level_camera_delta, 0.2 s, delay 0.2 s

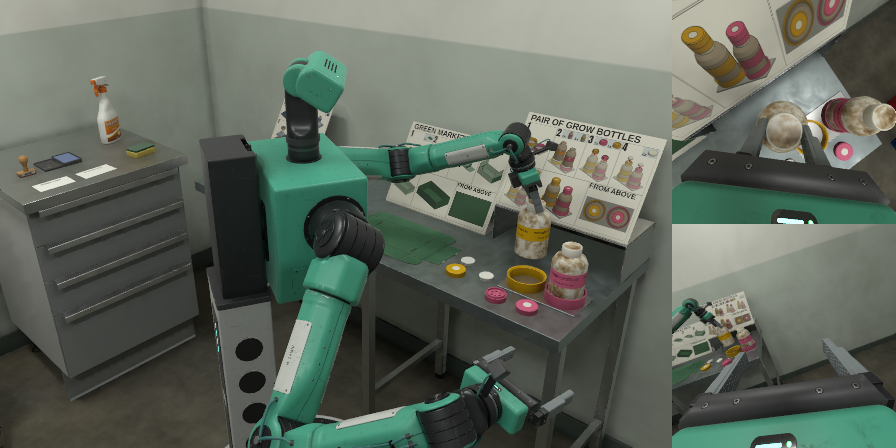R 314 702 848, 80 7 60, 59 12 -80, 110. L 543 762 1651, 37 93 1, 1 0 -100, 49. Base. Camera 968, -1 44 90, 100 2 0

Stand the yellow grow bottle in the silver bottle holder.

R500500500500500500500 L475494431500503500485 B500500500
